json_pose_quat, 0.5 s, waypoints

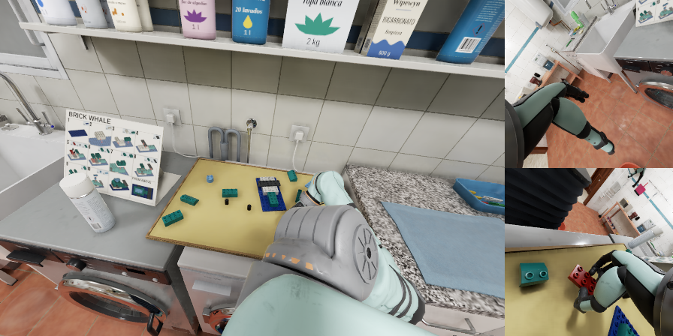R 69 -477 894, 0 0 -100, 72 70 0, 16, tips 14 19 90, 14 59 92, 5 37 55. L 540 149 1095, 0 0 -100, -100 0 0, 81, tips 13 10 103, 18 -89 104, 3 -90 105. Base. Head -66 36. Camera 68 -80 1432, 28 -74 -61, -91 -41 7
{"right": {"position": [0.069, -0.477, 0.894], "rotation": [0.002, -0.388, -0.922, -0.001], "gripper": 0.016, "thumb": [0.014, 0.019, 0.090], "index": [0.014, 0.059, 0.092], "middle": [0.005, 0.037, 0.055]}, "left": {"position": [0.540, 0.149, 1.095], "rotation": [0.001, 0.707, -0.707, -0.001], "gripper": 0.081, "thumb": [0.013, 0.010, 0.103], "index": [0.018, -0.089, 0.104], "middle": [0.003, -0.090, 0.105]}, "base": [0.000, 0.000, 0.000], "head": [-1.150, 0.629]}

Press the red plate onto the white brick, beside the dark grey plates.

{"right": {"position": [0.124, -0.554, 0.913], "rotation": [0.001, -0.648, -0.762, 0.001], "gripper": 0.001, "thumb": [0.014, 0.021, 0.089], "index": [0.015, 0.054, 0.090], "middle": [0.005, 0.038, 0.054]}, "left": {"position": [0.540, 0.149, 1.094], "rotation": [0.000, 0.707, -0.707, -0.001]}, "base": [0.000, 0.000, 0.001]}
